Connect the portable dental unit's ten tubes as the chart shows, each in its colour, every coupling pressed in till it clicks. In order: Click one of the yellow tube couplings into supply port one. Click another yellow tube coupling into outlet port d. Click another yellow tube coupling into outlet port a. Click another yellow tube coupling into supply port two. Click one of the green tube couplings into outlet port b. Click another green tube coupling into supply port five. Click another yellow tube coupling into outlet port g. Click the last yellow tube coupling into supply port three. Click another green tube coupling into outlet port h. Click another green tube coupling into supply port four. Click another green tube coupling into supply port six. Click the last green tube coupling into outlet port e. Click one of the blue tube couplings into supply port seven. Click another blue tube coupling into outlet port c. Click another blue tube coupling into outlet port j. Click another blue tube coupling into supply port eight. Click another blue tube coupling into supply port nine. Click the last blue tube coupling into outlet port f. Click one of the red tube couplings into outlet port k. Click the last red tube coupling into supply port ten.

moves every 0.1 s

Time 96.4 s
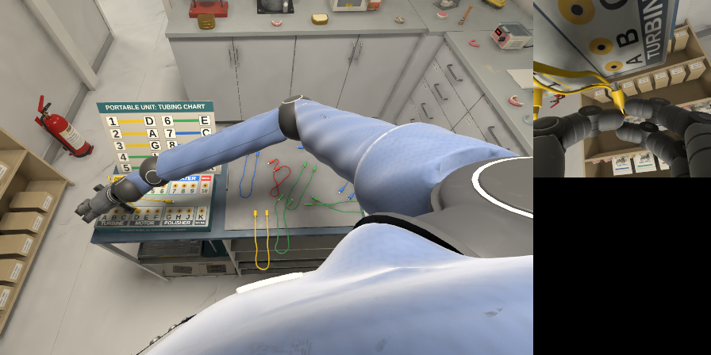C559 R346697345419558510473478406000t500490660i515511660m485504660e519626376 E475558

R501504498497503500500
R502508498494505501500
R502508499
R501506500499501500500e500502499
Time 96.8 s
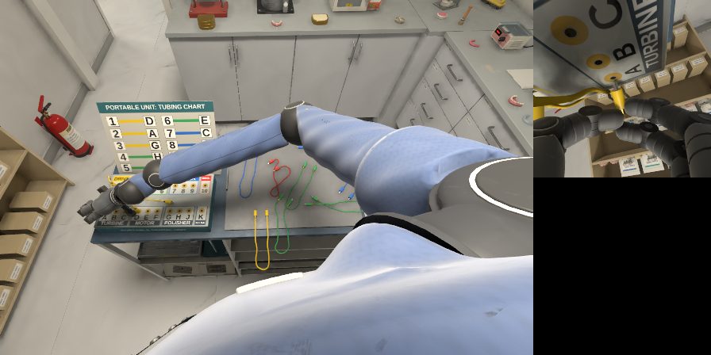C559 R347701345420559510469472409000t500490660i515511660m485504660e520629374 E475558

R500506499e498500500
R499506498
R500505498
R502504498
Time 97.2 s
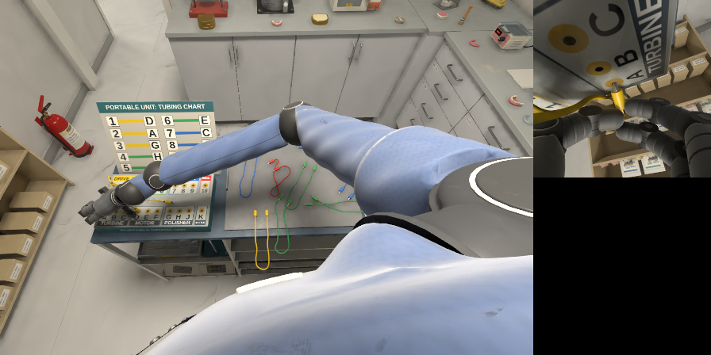C559 R346702345419558510468472409000t500491660i515511660m485504660e520630374 E475558

R505502498
R508501497
R510500497
R512500496
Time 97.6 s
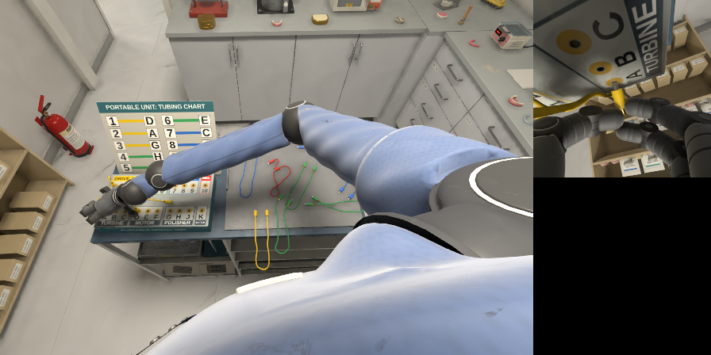C559 R349701345419558510469472409000t500491660i515512661m485504660e522629375 E475558

R512501496
R511502496
R508503497
hold
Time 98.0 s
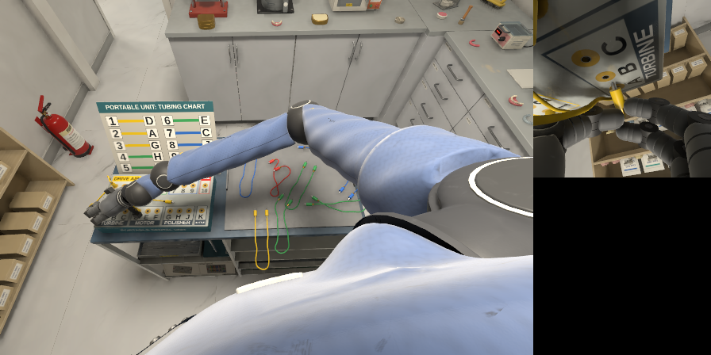C559 R352701344419558510468472409000t500491660i515511660m485504660e525630375 E475558

Rt500511492i500491495m500491495
Rt500512492
Rt500510493i500492496m500492496
R500498498t500508495i500494497m500494497
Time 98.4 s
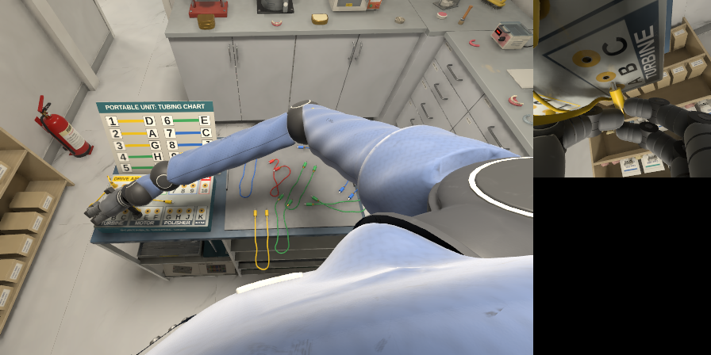C559 R352701344420559510468472409000t500491660i515511660m485504660e525630375 E475558

R500496498t500505496i500496498m500496498
R499494499
R498493499
R494493500
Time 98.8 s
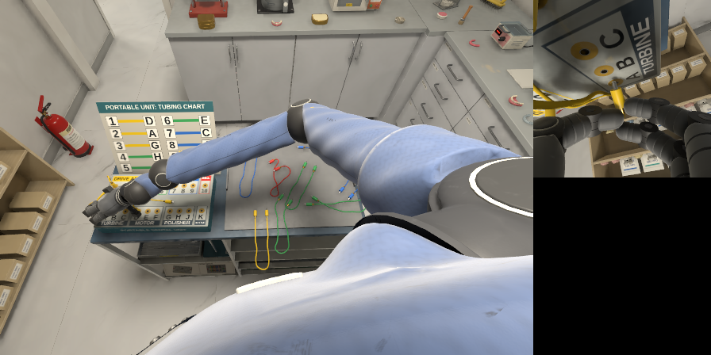C559 R352699344420559510469472409000t500490660i515511660m485504660e525629375 E475558

R488494501
R486495501
R488496500
R493497500e493496501
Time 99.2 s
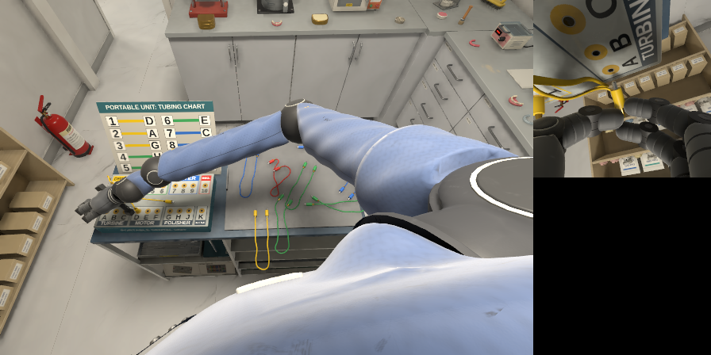C559 R347697345420559510469472409000t500490660i515511660m485504660e521628375 E475558

R498498500
hold
hold
R503492498501498498500
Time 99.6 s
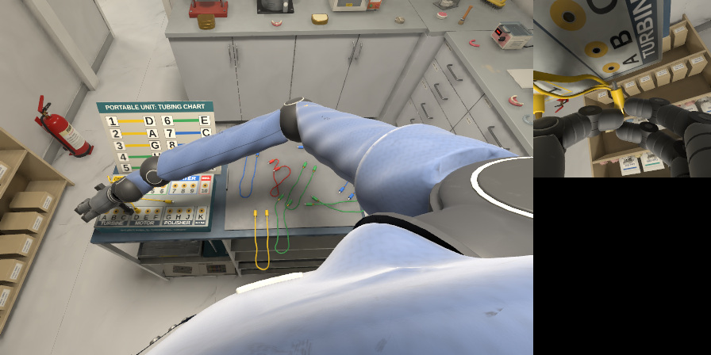C559 R347697345420559510469473409000t500490660i515511661m485504660e520627375 E475558

R506486496504495496500
R505487495508490491500
R502493495511485486500
R501496495512480483500
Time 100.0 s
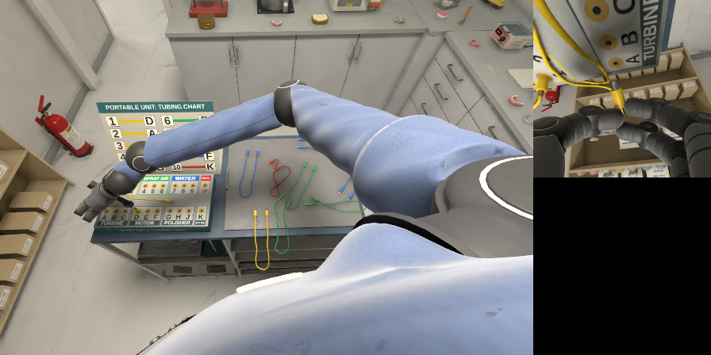C559 R349693343428569505483489402000t500490660i515511661m485504660e515618380 E475558

R501497494512477482500e459452512
R501498494512475482500e456451508
R501499493511474483500e453455502
R501500493509474483500t500505497i500497498e454458498
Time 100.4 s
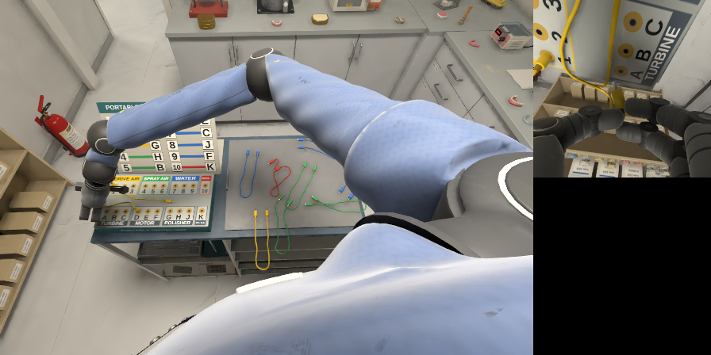C559 R350694341447584495520507402000t500490660i515511660m485504660e499598384 E475558

R500501494507473484500e453461493
R499502494505471485500
R499502494504471486500
R499502494502471487500
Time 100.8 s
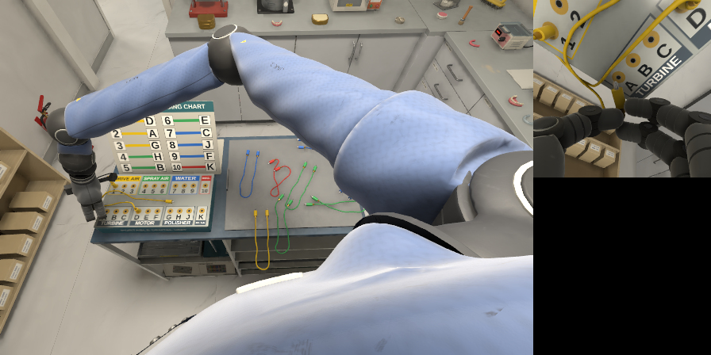C559 R351695338470594483561505421000t500490660i515511660m485503660e480583380 E475558

R499503494501470488500
R499504495499472489500
R498505496498475491500
R499507497498481494500
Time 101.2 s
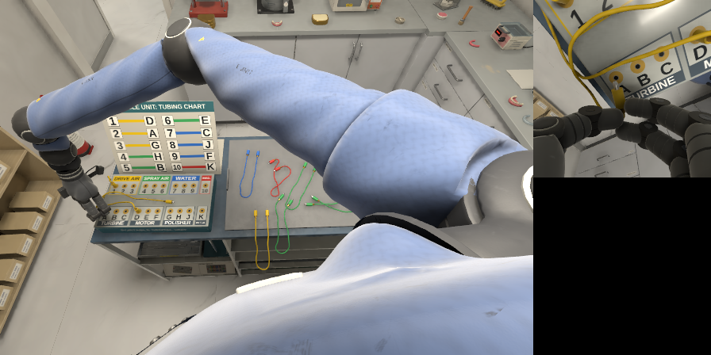C559 R352698336492596473587494451000t500490660i515511660m485503660e462575370 E475558

R499508498499488496500
R500506498499494498500
hold
hold
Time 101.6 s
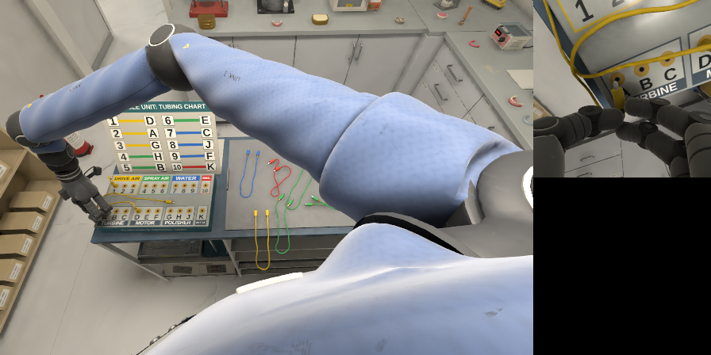C559 R352701336497596471590491458000t500490660i515512660m485503660e456575364 E475558

hold
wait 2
R501499499
R502499500
hold
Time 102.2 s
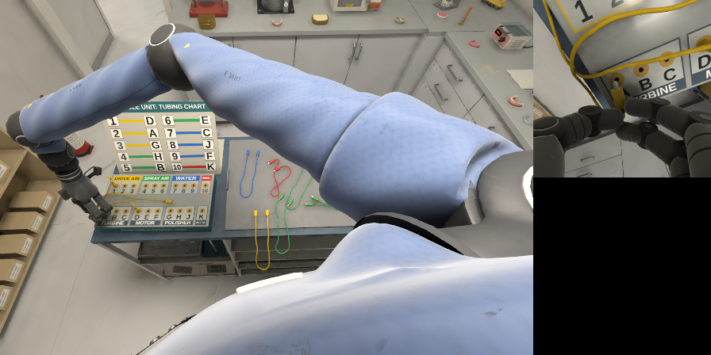C559 R352701336497596472590491458000t500490660i515511660m485503660e456575365 E475558

R501498499
hold
hold
hold
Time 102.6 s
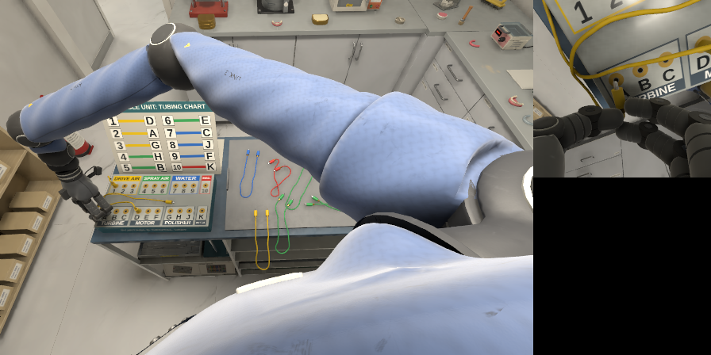C559 R352700336497596472590491458000t500490660i515511660m485503660e456575365 E475558

R500505497
R500511496
R500511497
R500508499
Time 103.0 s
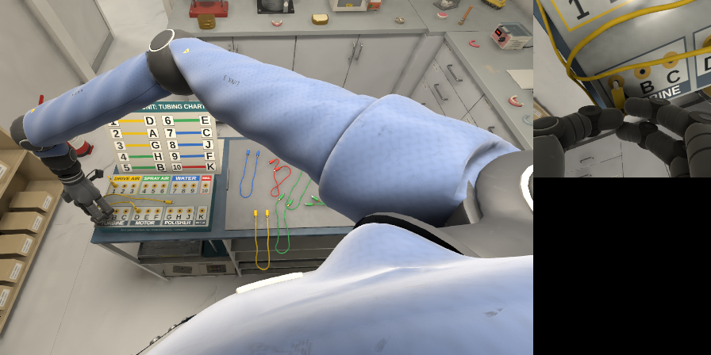C559 R352704335497596472590491458000t500490660i515511660m485503660e455577363 E475558

R501505499
R501502500
R500500504
R499499508
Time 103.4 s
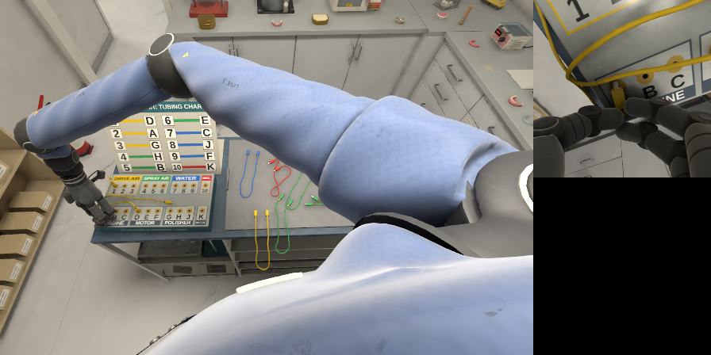C559 R352706336497596472590491458000t500490660i515511660m485503660e455578363 E475558

R499498511
R498499514
R498499515
R498499514
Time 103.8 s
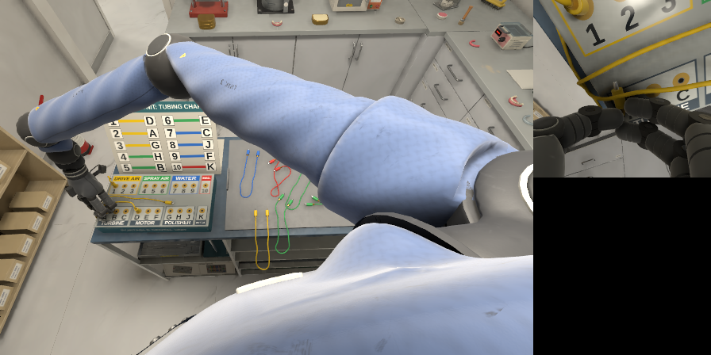C559 R351706343497596471590491458000t500490660i515512660m485503660e454578362 E475558

R499499512501500500500
R500498508
R501497498
R502496489
